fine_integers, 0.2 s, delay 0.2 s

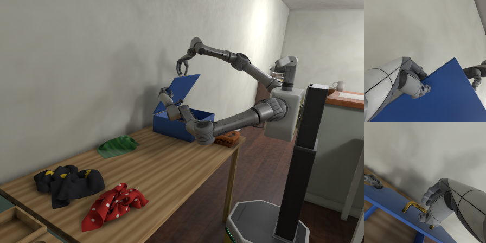R 779 11 1214, -9 0 -100, 100 0 -9, 28, tips 15 29 134, 25 72 136, 6 73 135, -11 74 131. L 780 173 1106, 29 -94 19, -80 -35 -50, 4, tips 18 -46 133, 24 -66 135, 6 -66 135, -11 -68 131. Base. Camera -115 1577 1426, 46 -83 -31, -86 -50 7
77862,1085,121361,-21716,-21802,1016,2765,1496,2867,13408,2467,7231,13557,623,7272,13528,-1138,7355,13083,78013,17317,110649,10653,-13414,19282,420,1786,-4587,13309,2424,-6612,13479,598,-6641,13476,-1141,-6760,13095,0,0,0

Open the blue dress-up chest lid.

77876,976,122502,-21829,-21927,836,2762,1499,2911,13380,2538,7276,13567,602,7284,13511,-1141,7348,13086,77979,17310,110776,10657,-13398,19296,0,1686,-5987,12709,2360,-5999,13295,641,-6344,13333,-1139,-6632,13059,21,-1,1
